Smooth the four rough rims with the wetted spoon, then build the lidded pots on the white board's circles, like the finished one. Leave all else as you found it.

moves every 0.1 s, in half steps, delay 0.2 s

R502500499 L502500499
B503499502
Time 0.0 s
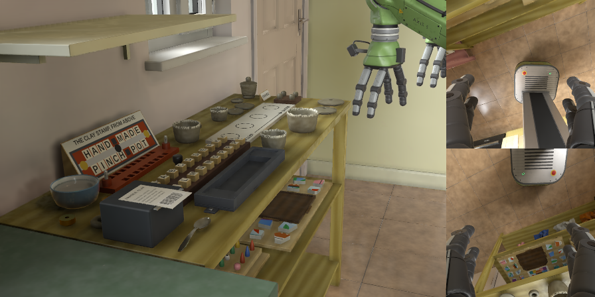C518 R646571602500600500428500430126t518426647i518574647m482574647r482426647e703536559 L589574545500600500572500570126t518574647i518426647m482426647r482574647e634534487

B509497506
B519495512
B529492519
B538490525
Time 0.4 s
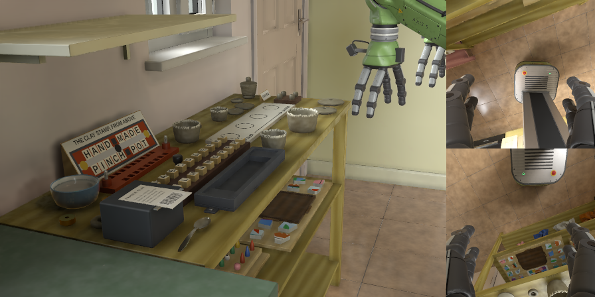C518 R643570604500600500429500429126t518426647i518574647m482574647r482426647e700536563 L587574545500600500570500571126t518574647i518426647m482426647r482574647e633534489

B545488530
B552487534
B557485537
B560485540
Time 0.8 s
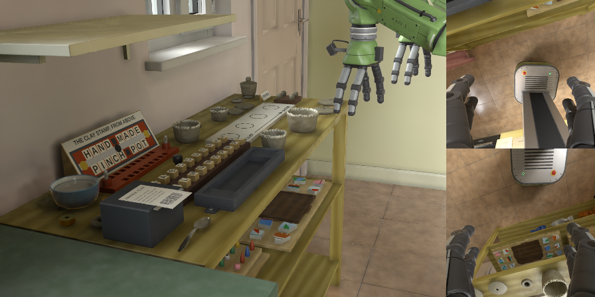C518 R626571618500600500436500423126t518426647i518574647m482574647r482426647e687536580 L575574555500600500564500577126t518574647i518426647m482426647r482574647e625534502

B562484541
B563485542
B562485541
B559485539
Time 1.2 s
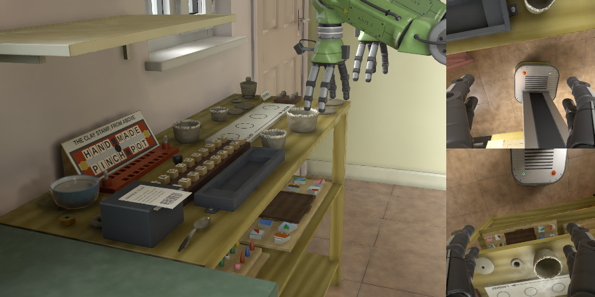C518 R600571633500600500445500416126t518426647i518574647m482574647r482426647e665536603 L557574565500600500555500584126t518574647i518426647m482426647r482574647e613534518

B555486536
B549487532
B542489528
B533491522
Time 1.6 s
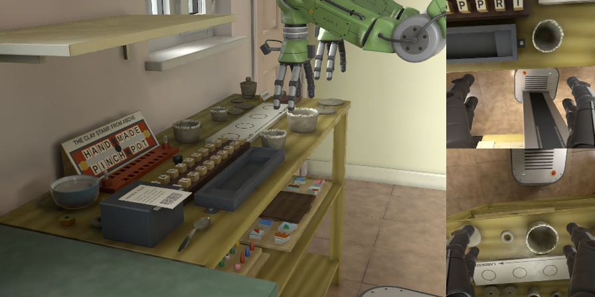C518 R574571645500600500454500411126t518426647i518574647m482574647r482426647e643536622 L539574572500600500546500589126t518574647i518426647m482426647r482574647e601534531

B525493517
B515495510
hold
hold
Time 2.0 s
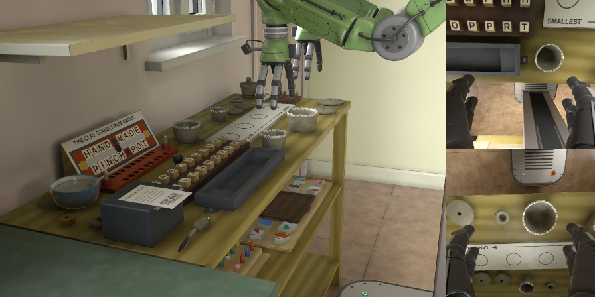C518 R563571649500600500459500409126t518426647i518574647m482574647r482426647e633536629 L531575575500600500541500591126t518574647i518426647m482426647r482574647e595534536

hold
R501498498 L501498498
hold
hold
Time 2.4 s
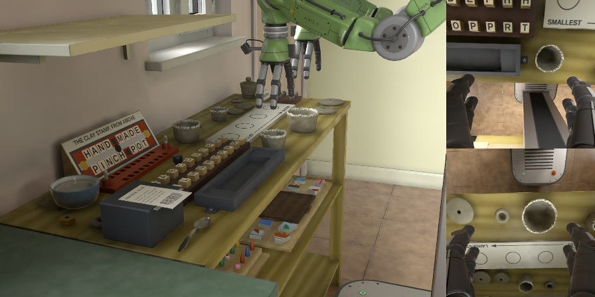C518 R563570649500600500459500409126t518426647i518574647m482574647r482426647e632536630 L531574574500600500541500591126t518574647i518426647m482426647r482574647e594534537

hold
hold
hold
hold
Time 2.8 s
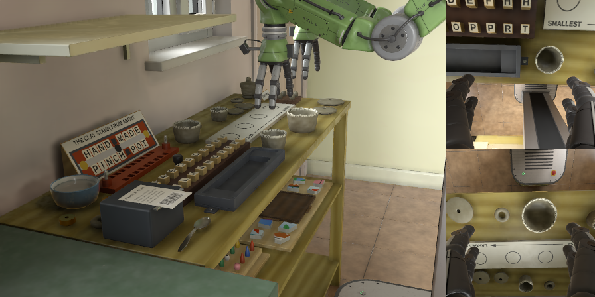C518 R562571649500600500459500409126t518426647i518574647m482574647r482426647e631536630 L530574575500600500541500591126t518574647i518426647m482426647r482574647e594534537

R502504499 L502504499
R500518500e500520500 L500518500e500520500
R500536500e500536500 L500534500e500534500
R502544499e500544500 L502544499e502544499
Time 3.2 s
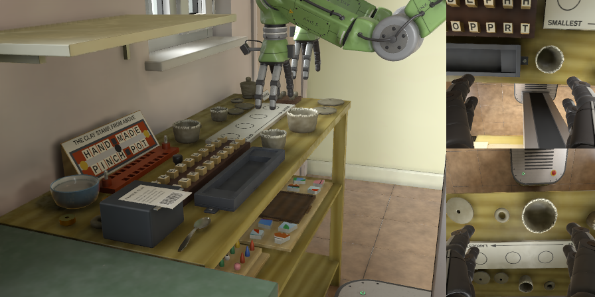C518 R562572649500600500459500409126t518426647i518574647m482574647r482426647e631537630 L530576574500600500541500591126t518574647i518426647m482426647r482574647e594536537

R502540499e500540500 L502540499e500542500
R502528499e500528500 L502528499e500532500
hold
hold
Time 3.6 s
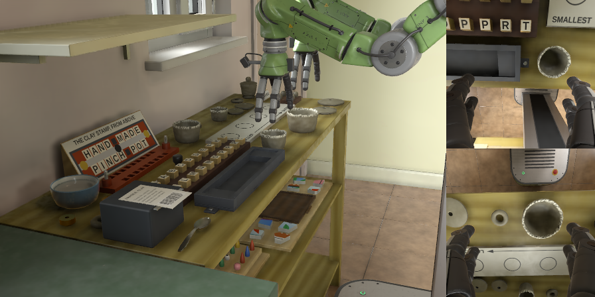C518 R562580649500600500459500409126t518426647i518574647m482574647r482426647e631545630 L530584574500600500541500591126t518574647i518426647m482426647r482574647e594544537

hold
hold
hold
hold
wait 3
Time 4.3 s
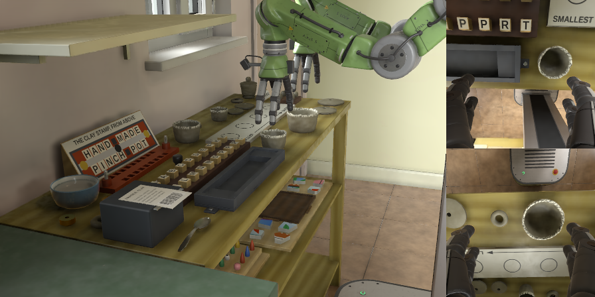C518 R562581649500600500459500409126t518426647i518574647m482574647r482426647e631545630 L530584574500600500541500591126t518574647i518426647m482426647r482574647e594544537

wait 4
L495506497498492501500t500499500i500501500m500501500r500499500
L489512497498484501500t500493500i500507500m500507500r500493500
L482518495496474501500t500488500i500512500m500512500r500488500
L474524491496468499500t500489500i500511500m500511500r500489500
L469528488494464500500t500491500i500511500m500511500r500489500
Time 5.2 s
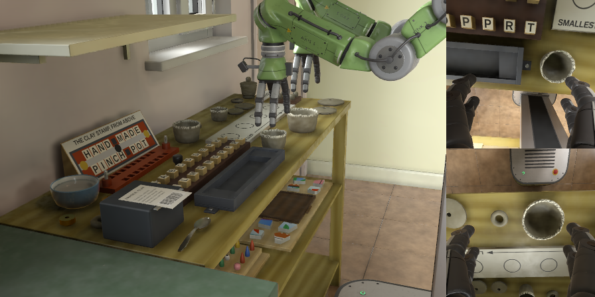C518 R562581649500600500459500409126t518426647i518574647m482574647r482426647e631545630 L528586574500600498531502595117t518567647i518433647m482433647r482567647e592546538

L467528487494462502500t500494500i500504500m500504500r500496500
L463528482494462502500t500496500i500504500m500504500r500496500
L458528473494462502500t500498501i500514501m500514501r500486501
L453528456494464502500t500504500i500501500m500501500r500499500e475510508
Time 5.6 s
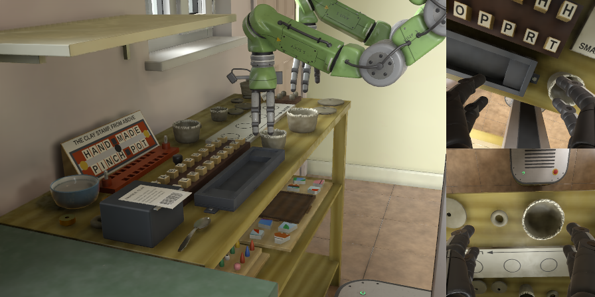C518 R562581649500600500459500409126t518426647i518574647m482574647r482426647e631545630 L521593571501600494505506600099t518557647i518442647m482442647r482558647e587550541

L450524438497464503500t500499499i500499499m500499499r500501499e478508505
L450514419499468504500r500505499e483508499
L454506403500472506500
L464500394502476506500i500499500m500499500
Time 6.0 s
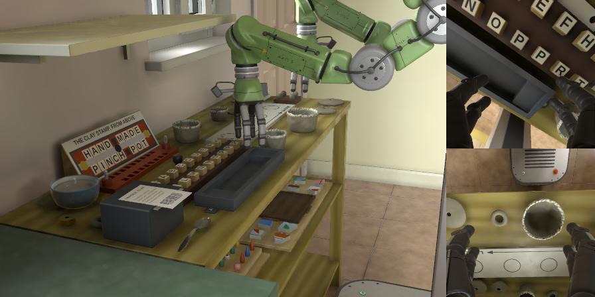C518 R562581649500600500459500409126t518426647i518574647m482574647r482426647e631546630 L511598559502600492479508597095t518556646i518445647m482445647r482555647e582552542

L472498389502478508500
L481498389501478510500
L488500386501478510500
L494500385503478510500
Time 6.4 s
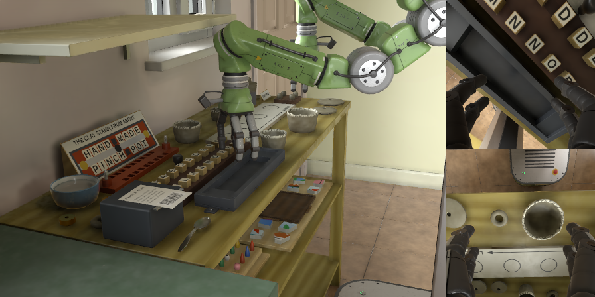C518 R562581649500600500459500409126t518426647i518574647m482574647r482426647e631546630 L504598539499600494464505593095t518555646i518444646m482444646r482555647e580553541

L499502385503476510500
L501500387502472512500
L505502386502470512500
L505502388504468511500
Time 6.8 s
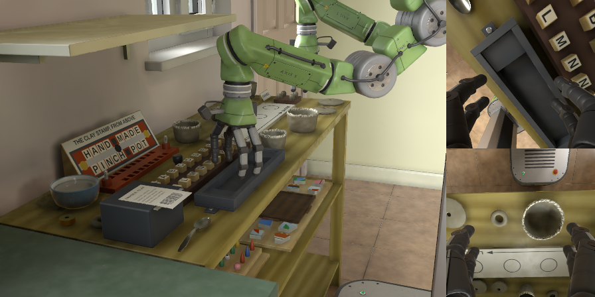C518 R562581649500600500459500409126t518426647i518574647m482574647r482426647e631546630 L503599513492600497446499584095t518555646i518444647m482444647r482555647e579555537

L505504388504466511500
L503504393504464511500
L500506396504462511500
L495508401505462509500
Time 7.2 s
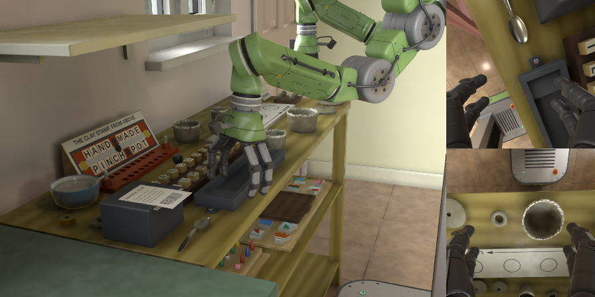C518 R562581649500600500459500409126t518426647i518574647m482574647r482426647e631546630 L503599492486599498430492571095t518555646i518444647m482444647r482555647e576556533

L490510407505462509500
L483514411505462509500
L478520415505462509500
L472524416507464508500
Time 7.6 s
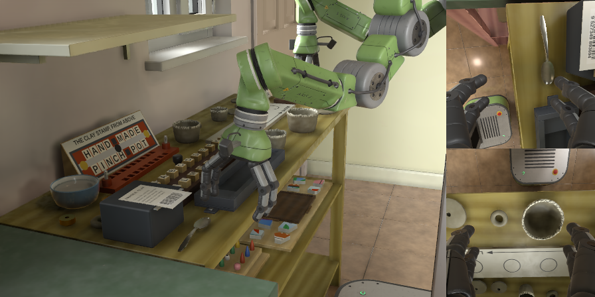C518 R562581649500600500459500409126t518426647i518574647m482574647r482426647e631546630 L501602472480598498414484549095t518555646i518444647m482444647r482555647e571557524

L470526423506466506500
L473522439504472505500
L480516460502480506500
L490508482499488504500
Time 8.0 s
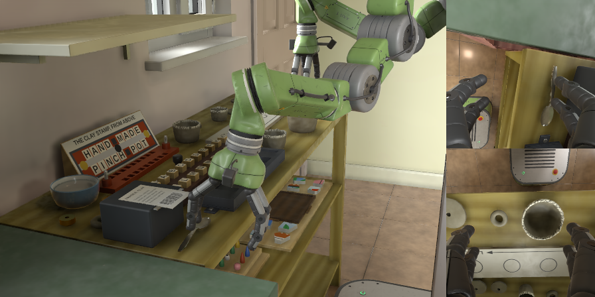C518 R562581649500600500459500409126t518426647i518574647m482574647r482426647e631546630 L495607453476597497405478523095t518555646i518444647m482444647r482555647e562556511

L499502496
hold
hold
hold
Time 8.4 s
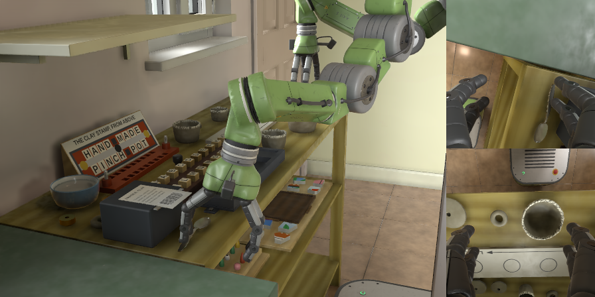C518 R562581649500600500459500409126t518426647i518574647m482574647r482426647e631546630 L493609451475597496405476518095t518555646i518444647m482444647r482555647e561556510

hold
hold
L503496503
hold
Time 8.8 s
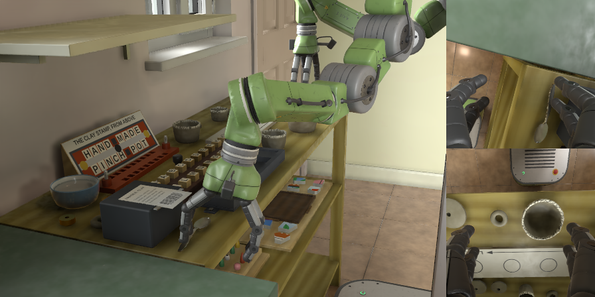C518 R562581649500600500459500409126t518426647i518574647m482574647r482426647e631546630 L493609451475597496405476518095t518555646i518444647m482444647r482555647e561556510

hold
hold
L490510503
L483522505
L483526507
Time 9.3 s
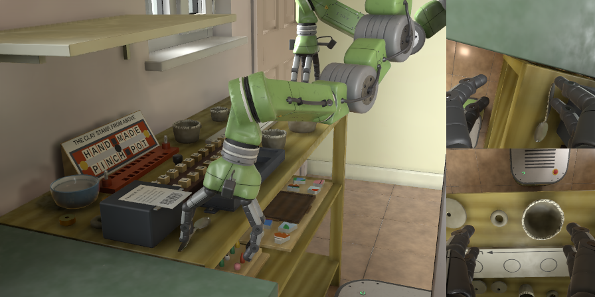C518 R562581649500600500459500409126t518426647i518574647m482574647r482426647e631546630 L493609451475597495405476518095t518555646i518444647m482444647r482555647e561556510

L491520505
L497510505
L502504501
L509502495
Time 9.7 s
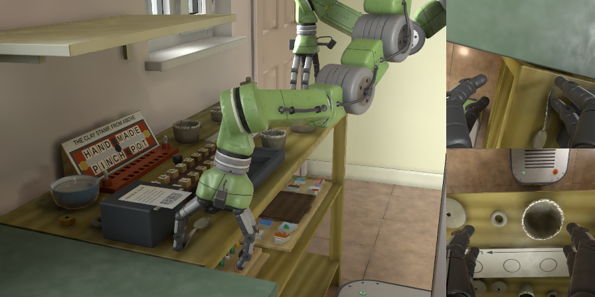C518 R562581649500600500459500409126t518426647i518574647m482574647r482426647e631546630 L490614452475597496405476518095t518555646i518444647m482444647r482556646e559557510

L514502490
L514500485
L514500485
L514500485
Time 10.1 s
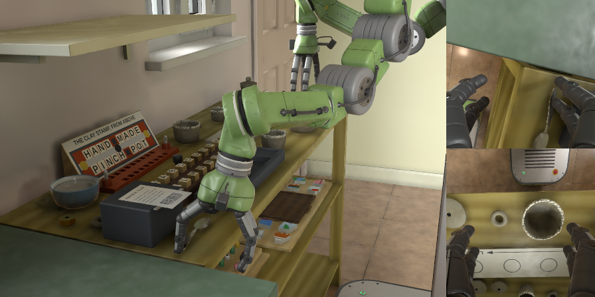C518 R562581649500600500459500409126t518426647i518574647m482574647r482426647e631546630 L491614451474597496405476518095t518555646i518444647m482444647r482557646e560557510

L514500485r500497501
L514500485
L513498488r500496501
L510494493
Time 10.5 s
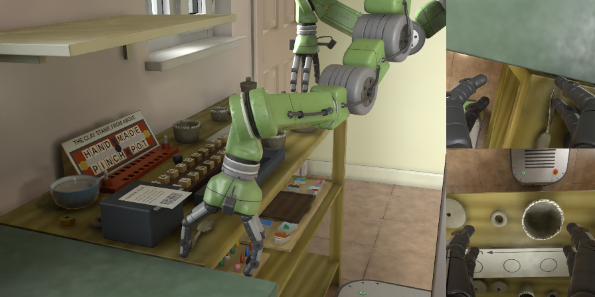C518 R562581649500600500459500409126t518426647i518574647m482574647r482426647e631546630 L494614447474597496405475518095t518555646i518444647m482444647r482558646e561556508

L506488498r500495501
L502480499
L501472502r500499500
L501478502r500501499
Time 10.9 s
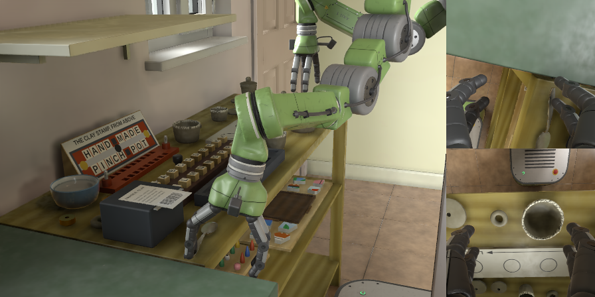C518 R562581649500600500459500409126t518426647i518574647m482574647r482426647e631546630 L495613446475597496405476518095t518555646i518444647m482444647r482555647e561556507

L501490502
Lr500502500
hold
Lt500497500i500503500m500503500r500496500
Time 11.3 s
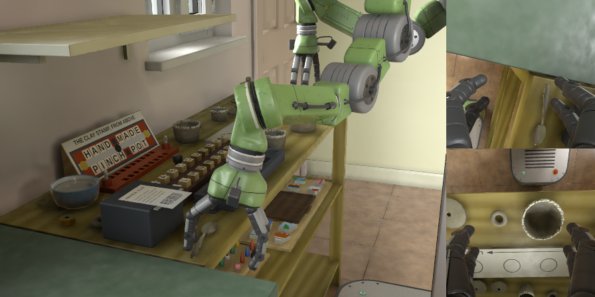C518 R562581649500600500459500409126t518426647i518574647m482574647r482426647e631546630 L495610446475597495405476518095t518555646i518444647m482444647r482555646e561555507

L496498501501500496500t500491500i500509500m500509500r500490500
L488496502500500494500t500488499i500512499m500512499r500488499
L482496503500500492500i500512496m500512496r500488495
L482498503501500489500t500495498i500513490m500513490r500488489
L482498501501500489500t500496497i500513486m500513486r500487486
